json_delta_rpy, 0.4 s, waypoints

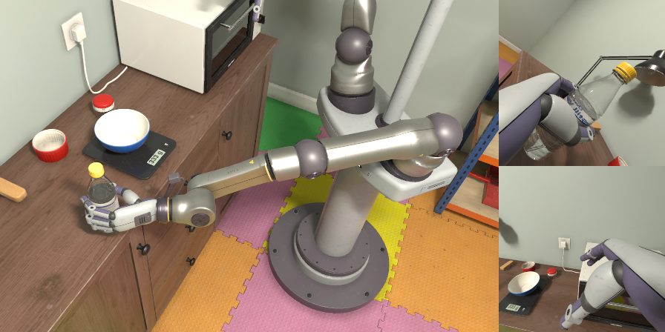R 418 -261 356, 55 17 -82, 54 -82 19, 106, tips 17 -12 136, 28 115 137, 5 115 138, -11 31 89. L 893 41 100, 56 -82 -5, -83 -56 -6, 39, tips 17 -22 137, 25 -81 138, 6 -75 138, -14 -79 134. Camera 908 775 997, -33 -58 -75, -91 41 9

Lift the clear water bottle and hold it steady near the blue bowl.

{"right": {"position": {"x": 6.9, "y": 5.7, "z": -2.0}, "rotation": {"roll": -0.2, "pitch": 1.5, "yaw": -0.8}, "grip": 0.77, "thumb": {"thumb_x": 0.1, "thumb_y": 13.6, "thumb_z": 1.4}, "index": {"index_x": -1.7, "index_y": -16.6, "index_z": 0.2}, "middle": {"middle_x": 0.0, "middle_y": -18.3, "middle_z": 0.1}, "ring": {"ring_x": -0.3, "ring_y": -0.1, "ring_z": -0.3}}, "left": {"position": {"x": 1.0, "y": -0.2, "z": 0.6}, "rotation": {"roll": -0.1, "pitch": 0.0, "yaw": -0.2}, "grip": 0.15, "thumb": {"thumb_x": 2.0, "thumb_y": -31.0, "thumb_z": -9.0}, "index": {"index_x": -1.2, "index_y": 18.6, "index_z": -4.1}, "middle": {"middle_x": 0.0, "middle_y": 11.5, "middle_z": -4.3}, "ring": {"ring_x": 0.0, "ring_y": 6.2, "ring_z": -1.1}}}
